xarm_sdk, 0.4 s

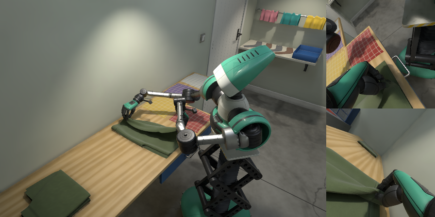R 598 -401 922, 37 22 -90, 69 59 42, 0, tips 16 35 125, 22 50 126, 4 50 127, -12 47 122, -28 49 109. L 250 -180 960, 28 27 -92, 64 66 39, 0, tips 16 -41 125, 21 -55 127, 1 -51 125, -13 -47 122, -28 -49 109. Base. Camera 564 983 1924, -13 -82 -56, -99 16 1
right.set_servo_cartesian([598.3, -401.4, 922.3, 154.9, 3.9, 128.8])
right.set_gripper_position(3)
right.move_thumb(16.3, 34.8, 124.6)
right.move_index(21.8, 50.4, 125.7)
right.move_middle(3.5, 50.1, 126.7)
right.move_ring(-12.5, 47.1, 122.1)
right.move_little(-27.6, 49.3, 109.2)
left.set_servo_cartesian([250.4, -180.5, 959.7, 157.2, 0.5, 135.9])
left.set_gripper_position(0)
left.move_thumb(16.4, -41.0, 124.8)
left.move_index(21.5, -54.8, 126.9)
left.move_middle(1.3, -51.0, 125.1)
left.move_ring(-12.7, -47.0, 121.6)
left.move_little(-27.5, -48.8, 109.3)
base.move(0.0, 0.0, 0.0)

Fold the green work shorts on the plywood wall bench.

right.set_servo_cartesian([595.3, -407.4, 909.3, 148.8, 3.4, 128.4])
right.set_gripper_position(0)
right.move_thumb(20.7, 75.7, 102.3)
right.move_index(17.7, 25.2, 112.9)
right.move_middle(5.5, 35.7, 118.5)
right.move_ring(-12.4, 47.1, 121.5)
right.move_little(-27.5, 49.6, 109.2)
left.set_servo_cartesian([233.3, -197.2, 928.5, 151.9, 0.7, 134.8])
left.move_thumb(21.0, -82.0, 101.1)
left.move_index(18.9, -27.0, 113.7)
left.move_middle(4.7, -40.0, 118.9)
left.move_ring(-12.5, -47.1, 121.8)
left.move_little(-27.7, -49.0, 109.3)
base.move(-0.1, 0.0, 0.0)
